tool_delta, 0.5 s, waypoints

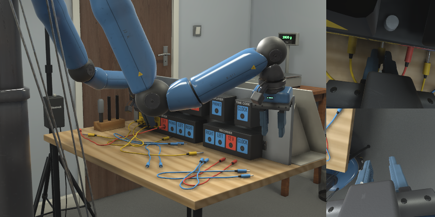R 297 288 1192, 12 97 23, 89 0 -45, 34. L -55 449 1991, 32 91 26, 63 0 -78, 14. Base. Camera 500, 0 19 98, 100 0 0

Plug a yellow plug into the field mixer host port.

R500500500500501500500 L520500507500502500486 B500500500
